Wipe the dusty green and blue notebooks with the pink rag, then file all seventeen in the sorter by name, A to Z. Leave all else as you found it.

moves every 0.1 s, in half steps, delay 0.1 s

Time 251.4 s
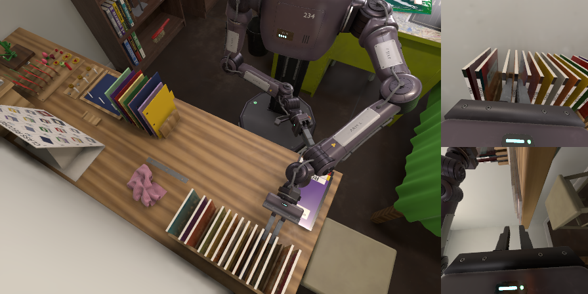C564 R575730353527500404500600500019e497717462 L519690259451521415413500550010e615646354

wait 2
L507492517
L517488534500500500514
L528490551504500500500
L537498560511502500500
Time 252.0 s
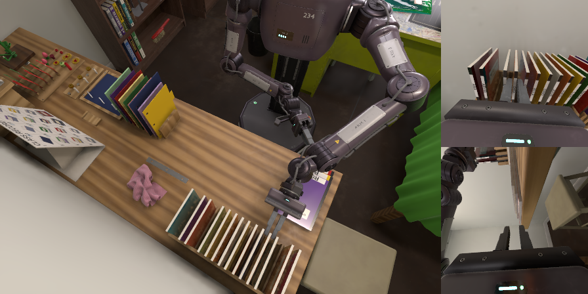C564 R575730353527500404500600500019e497717462 L521689264451521415413500550010e619645354

L543514560519504498500e559486510
L543536556526506500500e556488515
L544546553530508500500e554500514
L544548553534508499500e549502514
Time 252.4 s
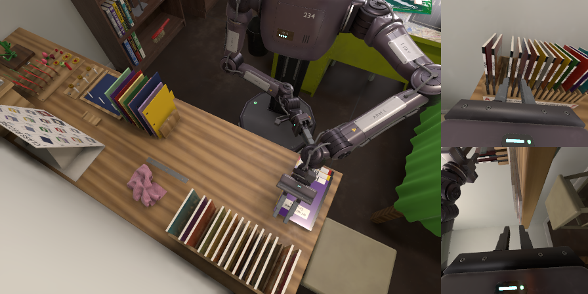C564 R575730353527500404500600500019e497717462 L532695278448537423415490553024e637642357

L544548553534508499500
L544546553532508499500
L546546552532506499500
L545546555534506499500
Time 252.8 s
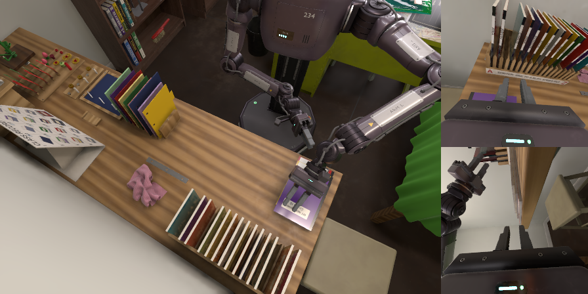C564 R575730353527500404500600500019e497717462 L543706289444555437418477553024e647642362

L545546555534508499500
L542544552532508499500
L535534542525506498500
L523522529517504499500
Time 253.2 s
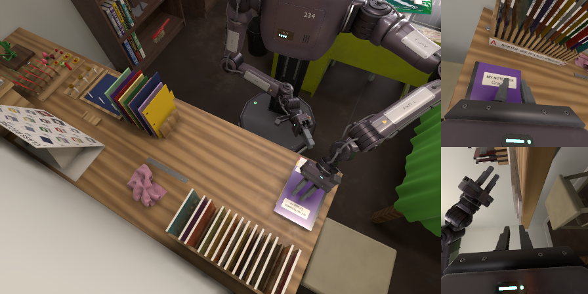C564 R576730353527500404500600500019e497717462 L552716299442568455421466550024e655643366

L509510516
R499498503 L502502506
hold
hold
hold
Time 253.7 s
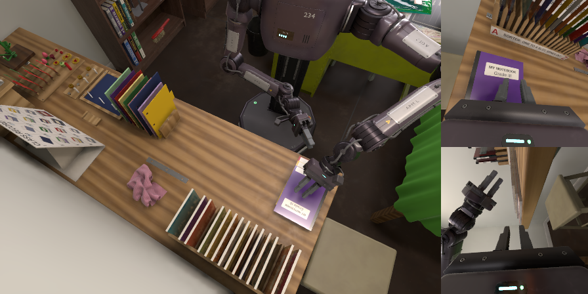C564 R575729353527500404500600500019e497717462 L554717301442569457421464550024e656643367

hold
R501498493 L499528503e488504492
R504500483500502500500 L499554503
R506502473 L501548502
R508500468 L502526504500500500500
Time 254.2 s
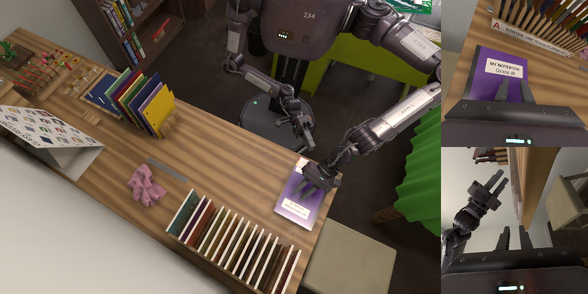C564 R576730350526500403500600500019e498717461 L553725301442569458421464550024e654645365

R506500473 L507508517
R506500482 L517506534
R503500492 L530506555
L539506570
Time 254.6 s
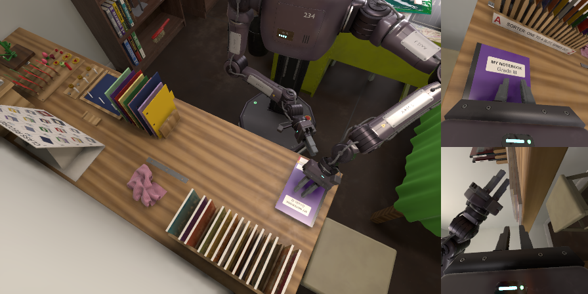C564 R578730344526500403500600500019e502717457 L557726307441569457421464550024e659646369

R499498503 L544506577
R498498501500500500480 L540506574
R499498498 L530506561
R500498496 L521506543
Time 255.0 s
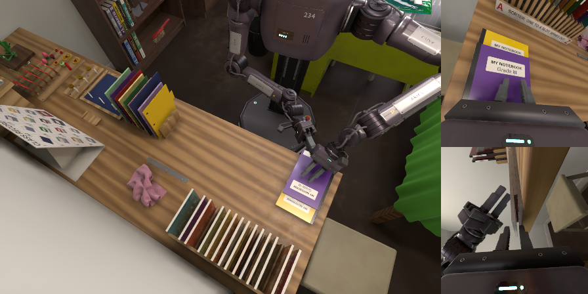C564 R578730344526500403500600500019e502717456 L565726321441568457421464550024e669647378

R500500496 L511506526
hold
hold
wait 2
R498478501 L504468505506502499500
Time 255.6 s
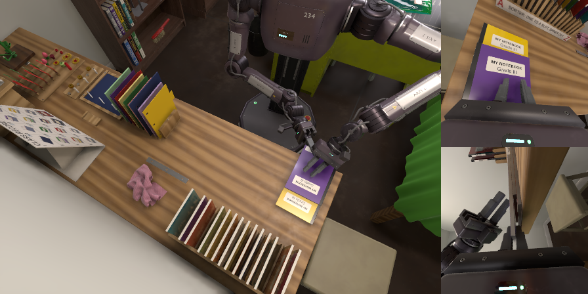C564 R578731344526500403500600500007e502717456 L566726323441568457421464550024e671647380

R494458502 L506430499510506502500
R482440508495496498500e492498497 L498410486514512507500e506476508
R461434516488494498500e444488502 L489414479520518511500
R434440524481492497500e416482507 L472416479521520513500
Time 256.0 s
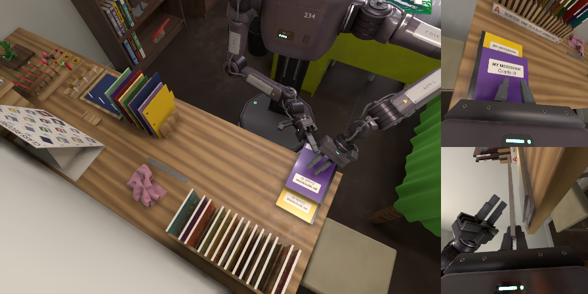C564 R577723344527499404501600499006e499716457 L567714322438570464425459551024e673644383

R414448528476490495500e407476522 L456420488518520512500
R407452533473490494500e409470530 L449416498513520510500
R407452537473490494500 L451414503513520510500
R407454537473490494500 L454412509513520510500
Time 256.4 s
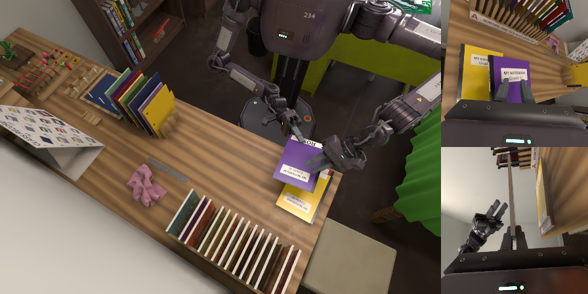C564 R557710351534481408505598482006e474709464 L557694319427567486439444556024e666638376

R408454535473488494500 L452410514513518510500
R407454533473488494500 L445416524512518508500
R406454534476490495500 L437420531512520508500
R405454536476490495500 L433426537514522507500e450468469
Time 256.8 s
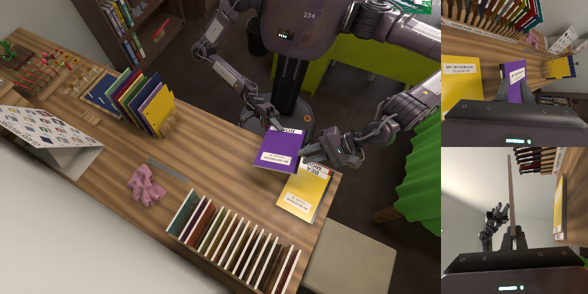C564 R537700358541463416511593464006e460699472 L546675322422562504451435558024e658633369

R409456537473490494500 L434430539514520507500
R427464529479492496500 L448444531511518506500
R450476521486494497500 L466460523510514504500
R474486511 L484478513506508504500
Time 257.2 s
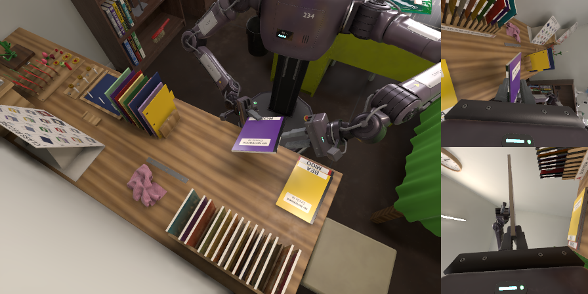C564 R519692365545449426517586451006e453693478 L533662329421557521463427557024e649628365

hold
hold
L503500501500500500500
hold
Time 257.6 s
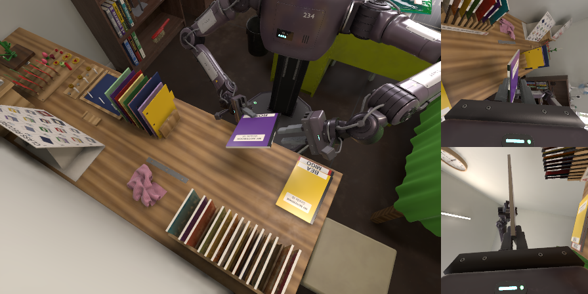C564 R517691366545448428518585450006e453692478 L532660330421556524465426557024e649628364

R501498502497500499500
R501498502 L496504502502502506500
L493512499507504512500
L490522496512508519500
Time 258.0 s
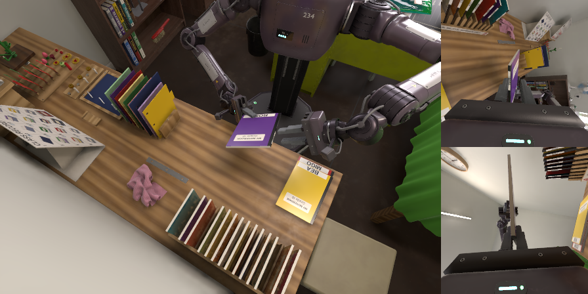C564 R517691366545447428518584449006e454693478 L532661330420554525467425556024e648629364

L483528496514510522500
L471528504510506518500
L464524513504502509476
L468514516502502504500
